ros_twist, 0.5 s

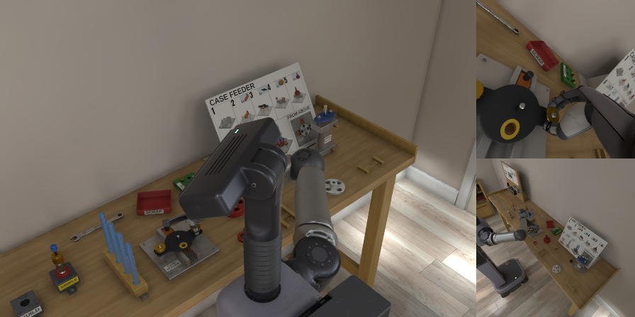R 505 -134 54, 1 0 -100, 87 -50 0, 22, tips 8 23 104, 20 55 105, 5 59 105, -9 36 47. Base. Camera -403 395 1079, 63 -49 -60, -63 -78 -3

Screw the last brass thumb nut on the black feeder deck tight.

twist: {linear: {x: 0.000, y: 0.001, z: 0.000}, angular: {x: 0.00, y: 0.00, z: 0.00}}
gripper: {position: 0.025}
thumb: {thumb_x: -0.030, thumb_y: -0.062, thumb_z: 0.024}
index: {index_x: 0.005, index_y: 0.029, index_z: 0.008}
middle: {middle_x: 0.001, middle_y: 0.034, middle_z: 0.012}
ring: {ring_x: 0.000, ring_y: 0.000, ring_z: 0.000}
cmd_vel: {linear: {x: 0.000, y: 0.000}, angular: {z: 0.000}}
